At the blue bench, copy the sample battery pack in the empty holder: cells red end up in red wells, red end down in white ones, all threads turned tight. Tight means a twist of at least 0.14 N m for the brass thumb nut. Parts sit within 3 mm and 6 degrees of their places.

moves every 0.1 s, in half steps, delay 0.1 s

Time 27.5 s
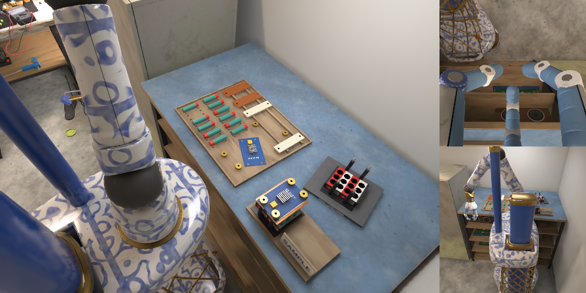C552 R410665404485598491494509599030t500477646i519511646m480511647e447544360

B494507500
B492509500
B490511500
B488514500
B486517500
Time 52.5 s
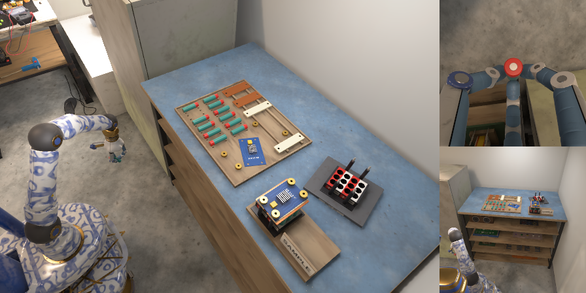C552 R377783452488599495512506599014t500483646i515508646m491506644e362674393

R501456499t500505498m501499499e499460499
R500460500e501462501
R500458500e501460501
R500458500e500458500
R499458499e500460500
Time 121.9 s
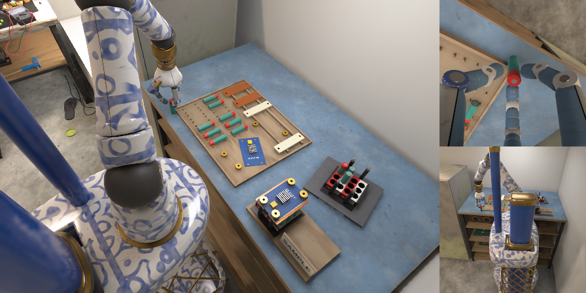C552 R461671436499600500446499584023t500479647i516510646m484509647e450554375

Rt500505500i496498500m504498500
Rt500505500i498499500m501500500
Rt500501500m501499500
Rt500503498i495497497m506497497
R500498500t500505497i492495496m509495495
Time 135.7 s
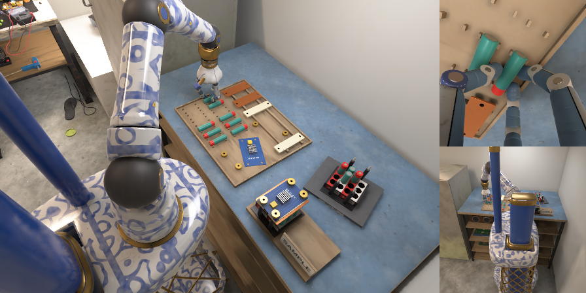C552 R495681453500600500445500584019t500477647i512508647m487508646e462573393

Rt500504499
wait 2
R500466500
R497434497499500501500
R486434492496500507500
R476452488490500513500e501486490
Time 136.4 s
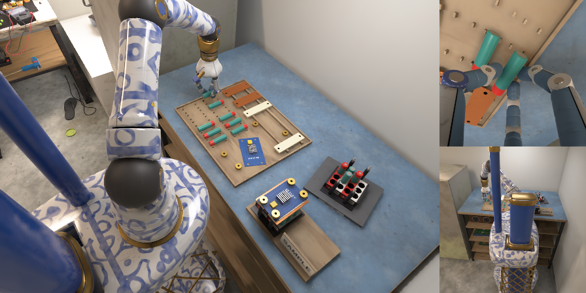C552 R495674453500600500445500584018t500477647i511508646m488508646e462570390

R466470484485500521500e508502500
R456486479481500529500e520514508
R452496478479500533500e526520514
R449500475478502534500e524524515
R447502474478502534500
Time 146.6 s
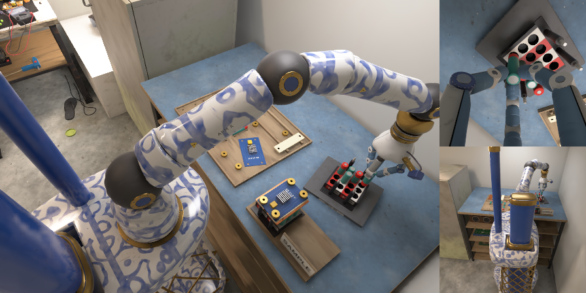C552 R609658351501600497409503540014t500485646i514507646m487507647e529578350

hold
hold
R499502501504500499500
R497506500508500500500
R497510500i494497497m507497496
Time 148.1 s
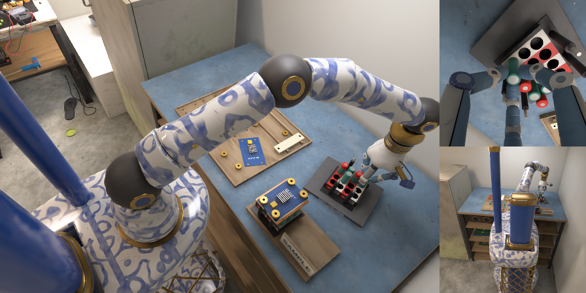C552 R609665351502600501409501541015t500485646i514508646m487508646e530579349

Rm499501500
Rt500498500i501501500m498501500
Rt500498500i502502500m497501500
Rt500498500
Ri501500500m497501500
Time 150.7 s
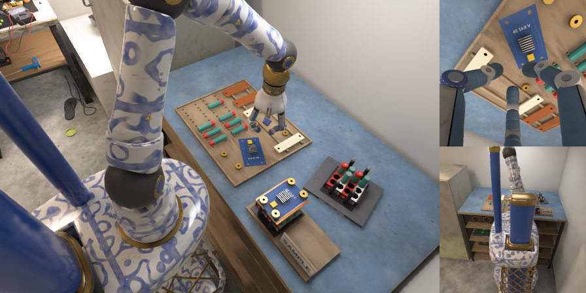C552 R539656390502600500428501569030t500478646i519511647m480512646e477546362

R406500551499512501500
R406500551500514503500
R406500551500514503500e453498502
R406500551501512501500e453500505
R406506551500514500500
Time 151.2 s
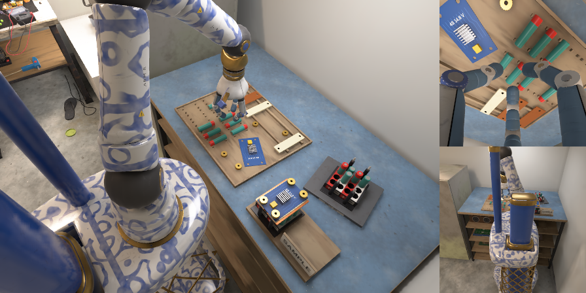C552 R510656406501600500438500579030t500478646i519511647m480512646e464544361

R413516547499514501500
R431542536500510503500
R455564526
R479574513501502501500
R494568503
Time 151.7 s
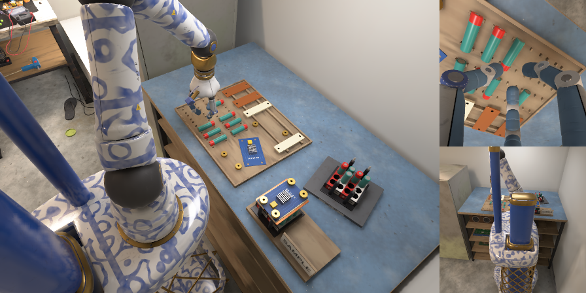C552 R492666417500600499445501584030t500478646i519511647m480512646e455547368

R500542497
hold
hold
hold
R503516503e496512513
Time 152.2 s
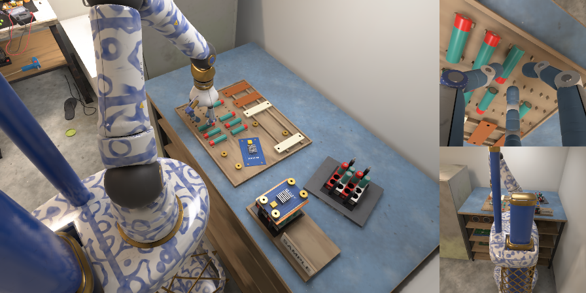C552 R491674417500600500446500584030t500478646i519511647m480512646e456551373

R503532503
R501534504
R501528501
R499516499
hold
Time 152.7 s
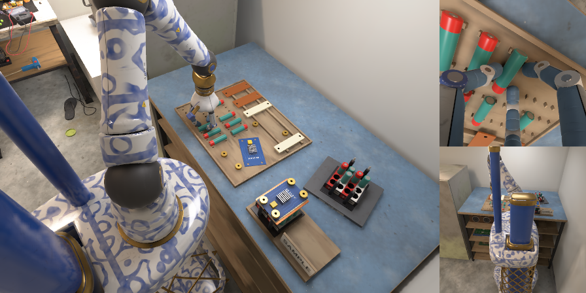C552 R492681417500600500446500584029t500477647i519511647m481511646e457555378

R500502500m499501501
Rt500499500i498499500m501500501
Rt500499500i496498500m503499501
Rt500501500m503499501
Rt500501500i496498500m504498500
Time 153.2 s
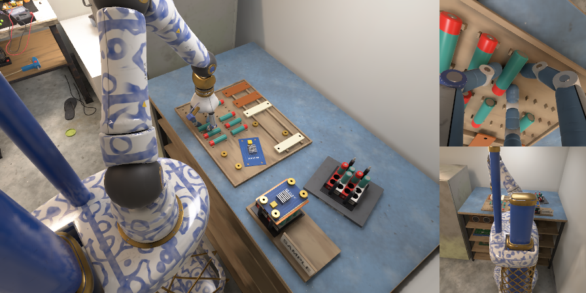C552 R492681417500600500446500584026t500476647i517509646m483510646e457556378

Ri496498500m504498500
Ri496497500m505498500
Ri500499500m504498500
Ri501500500m505497500
Rm502498500
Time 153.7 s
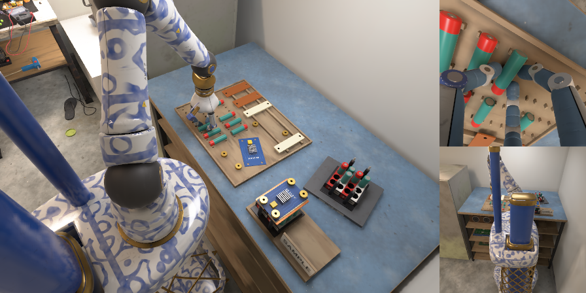C552 R492681417500600500446500584021t500476647i513508647m487508647e457556378

Rt500503499i496497498m503498498
Rm502498498
Rt500504499
Ri498499499
hold
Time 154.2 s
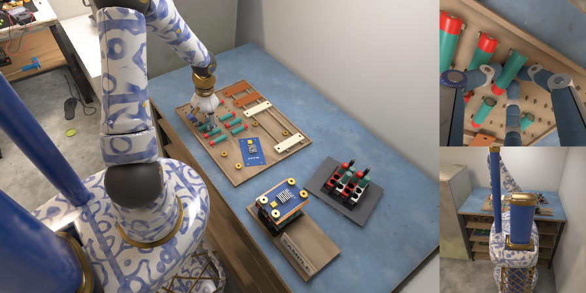C552 R492681417500600500446500584018t500476647i512507646m489507646e457556378

hold
R499466501i500498500
R496436501
R487434504497500506500
R478452512490500513500
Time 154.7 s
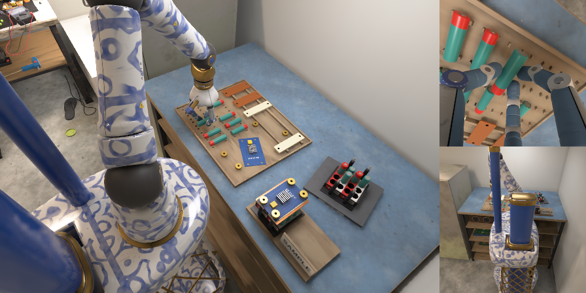C552 R491672417499600500446499584018t500477647i512508646m489507646e456552374

R469472520485500521500
R461488523481500529500
R457496525479500533500e516538546
R454500528478500534500
R452502526478500534500
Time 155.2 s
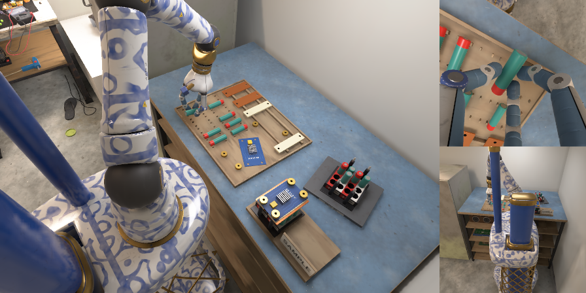C552 R482667422479597486446500584018t500476647i512508646m489507646e458555378

R452502526479500533500
R452502526481502534500
R451502525481502534500
R452504526479502533500
R452506526479502533500
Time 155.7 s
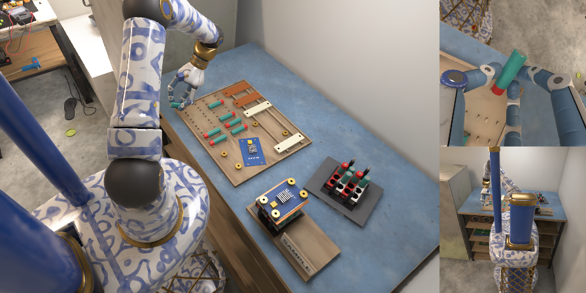C552 R466667429450580467446500584018t500476647i512508646m489507646e464569390

R458512523481502534500
R466520517483500531500
R475536512489500520500
R485546507e502548518
R492530503
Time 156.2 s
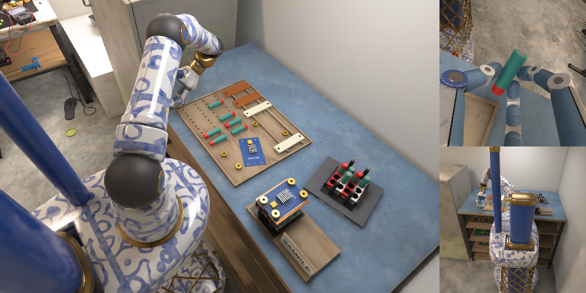C552 R456673434433560456445500584018t500476647i512508646m489507646e471587399

hold
hold
R500500500
hold
hold
R504512501497500503500
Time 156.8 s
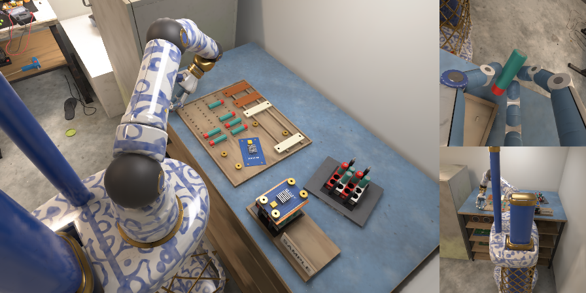C552 R455675434433560457446500584018t500476647i512508646m489507646e470590400

R509524506496500507500
R510520510
R511508508499502501500
R509500506499502499500
R509498506497500497500
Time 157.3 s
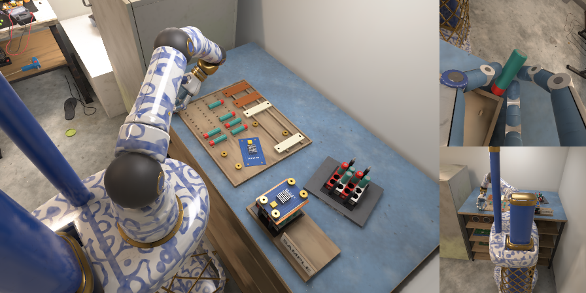C552 R457679436431557456446500584018t500477647i512508646m489507646e473597402

R510498507497500497500
R510500507496500499500
R509500508494500497500i500497500m500498500
R509502508496500496500
R509502506497500497500
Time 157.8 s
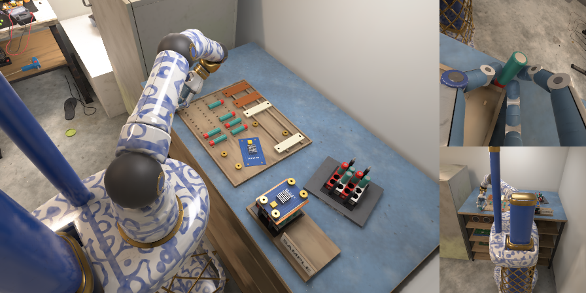C552 R460679437432557454446504584017t500477647i512507647m490507646e475601402

R507502504499500499500
Ri498498499
R501500501
hold
hold
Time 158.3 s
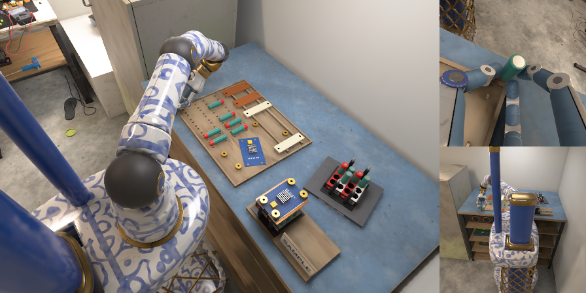C552 R461679439433557453446506584017t500477647i512507647m489506646e475603403

R499496499511500486500t500502499
R497492497519498471500t500501500i500499500m500499500
R496486493525498466500t500499500i501500500m499501500
R497484494526498464500t500498500i502501500m498501500e436404471
R497480492526498464500t500498500i502501500m497502500e430412466
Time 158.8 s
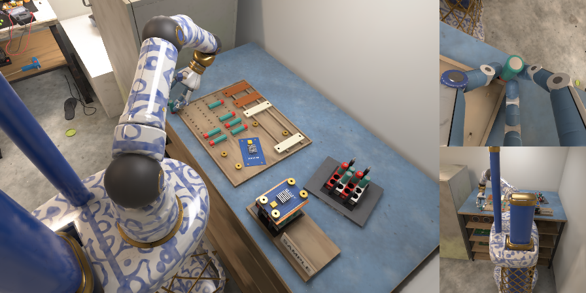C552 R461678438446576462447505585018t500476647i513507647m489506646e468589400

R496478493525498466500t500497500i503502500m497502500
R497480492525498466500t500499500i506503500m494504501
R497480492525498466500t500502500i505503500
R493480490524498464500t500504500i503502500
R493482490524498464500m498501500
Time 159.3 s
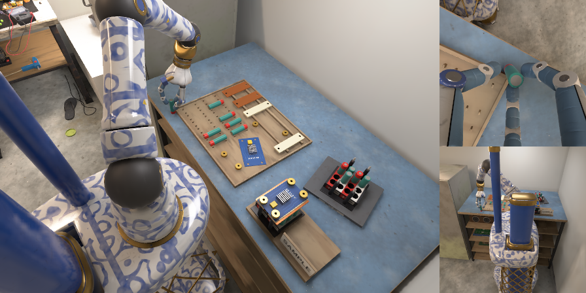C552 R461674437471594481447501585028t500475647i518510647m483510647e452568388

R494488492525498466500
R496492493524498467500t500504500i497498500m503498500
R497496497515498479500t500506500i495497500m504498500
Rt500506500i495497500m505497500
Rt500506500i495497500m505497500
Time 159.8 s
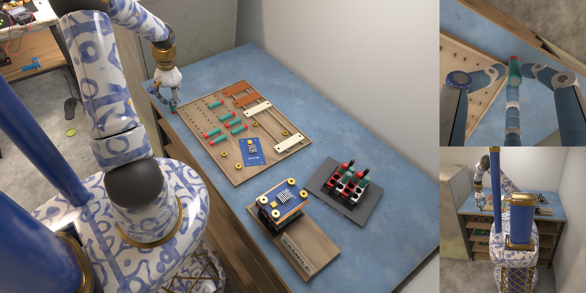C552 R461671436499600501446499584020t500482647i516509647m484509647e440557376

R500500500t500506500m501500500
Rt500506499i499500499
Rt500503498i494497497m505497497
Rt500504497i491495495m510494495
R500496500t500502498i492495496m508495496
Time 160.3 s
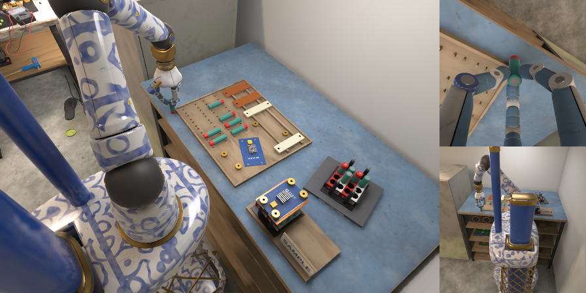C552 R461671436500600500446499584015t500487647i514508647m486508647e439557376

R499484499t500503498i493496497m507497497
R499472499t500504498e491490486
R499466499e491490483
R499468499e498488484
R500480497499500499500i492497496m507497497e501492490
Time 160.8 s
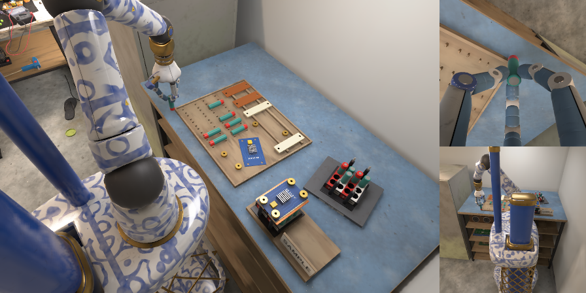C552 R460666436499600501446499584014t500486646i514507647m486507647e438555373

hold
hold
hold
R500466500t500505498m508496497
R504430499i491497497
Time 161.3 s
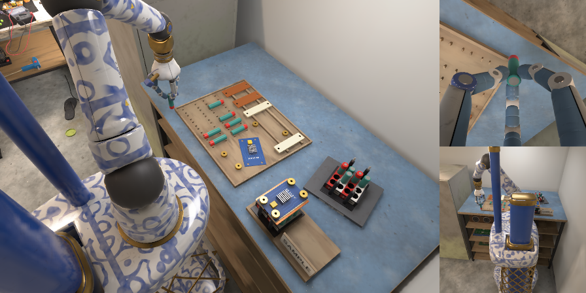C552 R460663435500600500446500584014t500486646i514507647m486507647e438554372

R518414490500504500500i491496496
R538416478500508500500m509496496
R562446462500512500500e525470463
R583478449500518500500e526478473
R591494444497520500500
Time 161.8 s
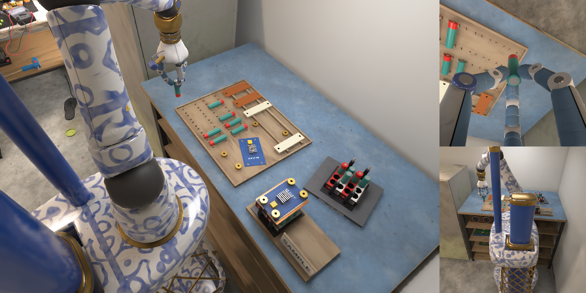C552 R471644429500600501452499588014t500487646i514507647m486507647e444545361

R595498442497520500500
R595500442499520499500
R593500442500520500500
R594500443500522500500e528496494
R594500443499520499500e524500501
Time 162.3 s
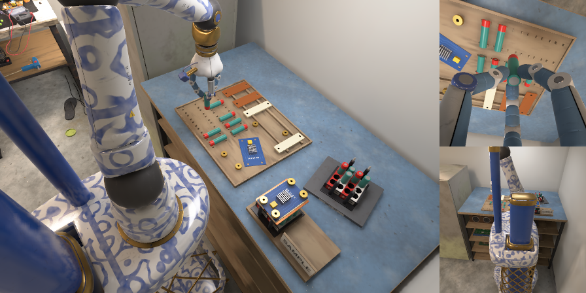C552 R496644413499600501470499595014t500487646i514507647m487507647e454541356

R593500445499520499500e527500504
R594500443499520499500e531502508
R595500442499520499500e533506512
R593500445500520500500e536508515
R593498445500520500500e540510516
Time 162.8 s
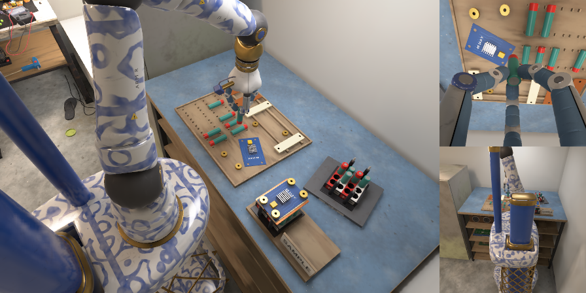C552 R522644397499600500489499599014t500487646i514507647m487507647e462541357

R594500443499520499500e543514519
R595500445500520497500e547518521
R594500443500520497500e553520520
R594500443500520500500e557524519
R594500443500520500500e562528516
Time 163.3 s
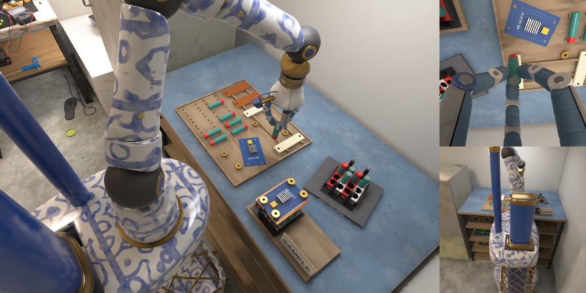C552 R548644381499600501508500600014t500487646i514507647m487507647e475546363

R594500443500520497500e567530512
R594498443500520497500e568532507
R593498442501520499500e574536502
R595500442501520499500i490497496
R595500442499522499500
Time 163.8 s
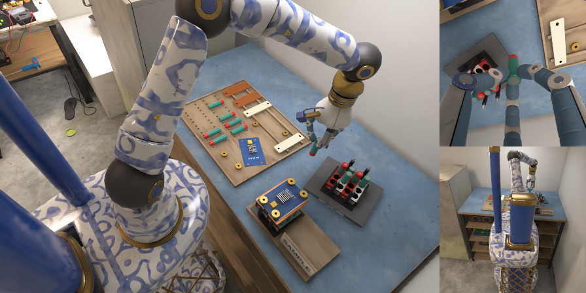C552 R571644367499600501525499597014t500487646i514507647m487507647e494555365

R594500443499522499500
R594500443500520497500
R593504445503520497500
R579520454501516499500
R560538464500512497500e555554478
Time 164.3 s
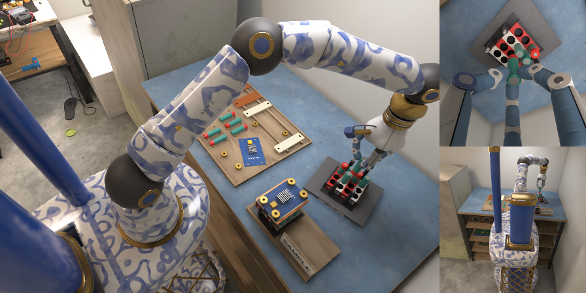C552 R599645349499600501544500590014t500487646i513508647m486507647e517568359

R534550483500508497500m510497495e530540495
R510554496e514524505
R501548501
R500538503
R499520501
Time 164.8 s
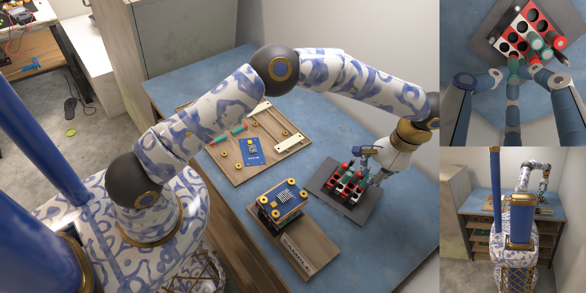C552 R605658346499600501549500587014t500487646i514508647m487508647e526579356

hold
hold
hold
R499502499501500499500
R499506499503500497500
R500510500
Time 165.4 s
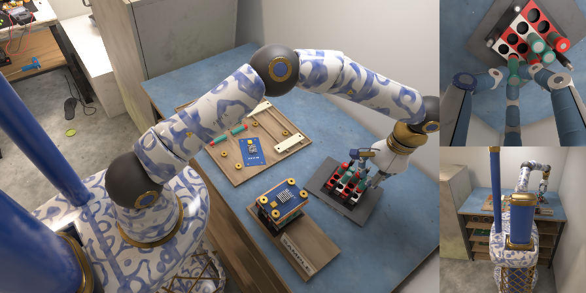C552 R605660346500600501548499587014t500487646i514508647m487508647e526579357

R500514500
R500524500
R500530500
R500520500
hold
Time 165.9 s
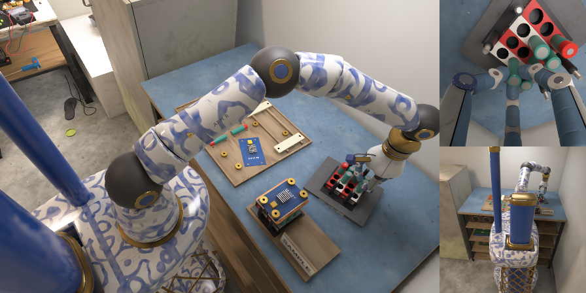C552 R605665346501600502548498587014t500487646i514508647m487508647e527581357

R500498500501500499500
hold
hold
Rt500503499i492497496m507497497
Rt500501500i497499499m502499499
Rt500499500i501500500m499500500
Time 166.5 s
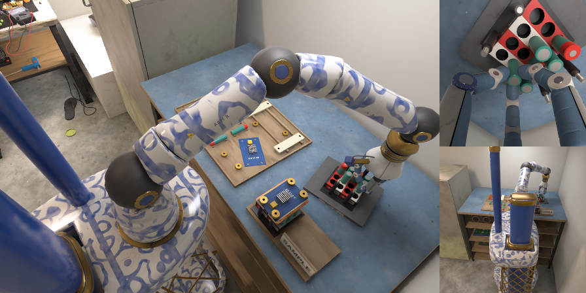C552 R605666346501600502548497587014t500487646i514508647m487508647e527580357

Rt500499500i501501500m499501500
Rt500498500i502501500m499501500
Rt500498500i502501500m498501500
Rt500496500i503502500m497502500
Rm498501500
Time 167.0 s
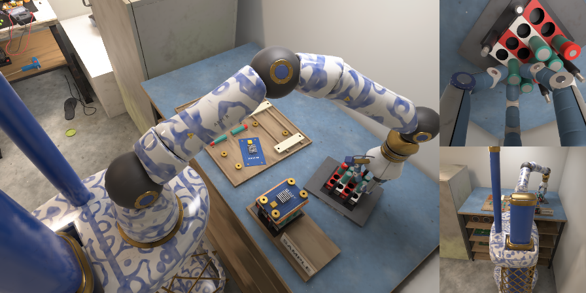C552 R605666346501600502548497587019t500484647i516509648m484509647e527580357

Ri501501499
hold
Rm500500499
Rt500499500
R500494500t500497500i501501500m499501500
R500470500t500496500i502501500m497502500
R493450504500498500500
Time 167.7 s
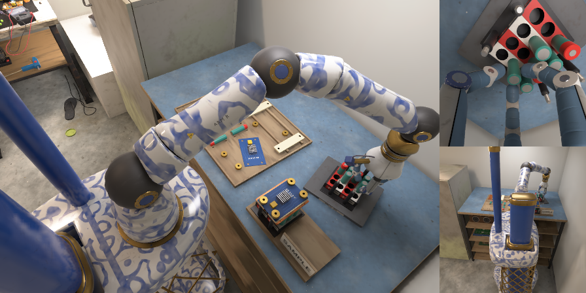C552 R605665346501600502549497587025t500480647i518510647m483510646e526580357

R468452527500490500500e468466519
R443468553499482501500e447458538
R427484569499480501500e437456542
R422494572499478501500e434458539
R420498573499476501500e434462533
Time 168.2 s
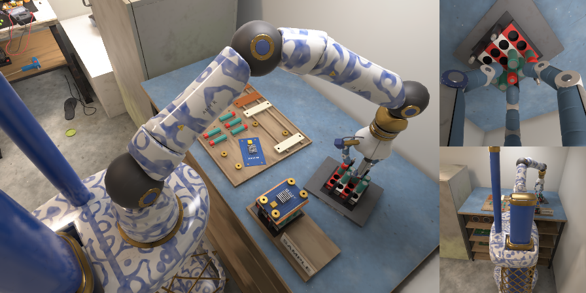C552 R595656356501600502539497592030t500477647i520511647m480511646e516570363

R420500573499476501500e435466529
R420500573500476503500e437470525
R422498572500478503500e440474522
R422498572499478501500
R422500572499476501500
